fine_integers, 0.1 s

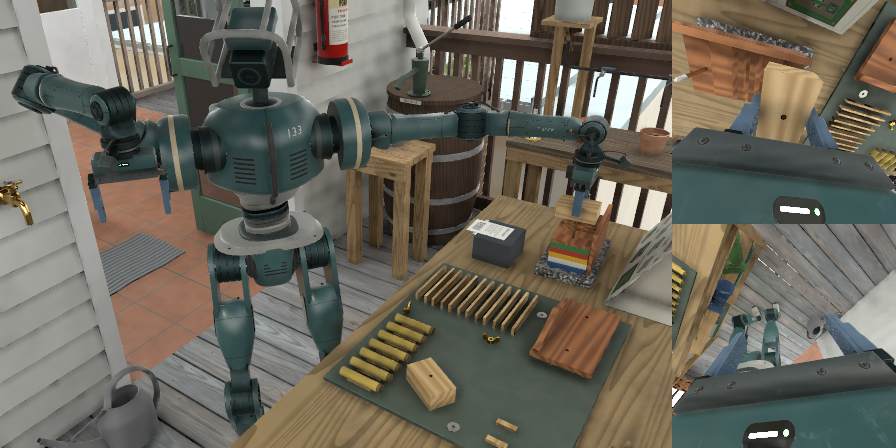R 351 -299 400, 0 0 -100, 0 -100 0, 110. L 256 774 201, 0 -1 -100, 69 -72 1, 58. Base. Camera 1454 -171 920, -85 21 -47, 25 97 -3
35074,-29949,40014,-31411,-7,-6,11000,25556,77424,20084,29097,11628,12,5845,0,0,0

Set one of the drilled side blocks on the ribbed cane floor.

35051,-29958,39992,-31408,-5,-4,11000,25669,77428,19596,29126,11570,39,4851,12,-15,4
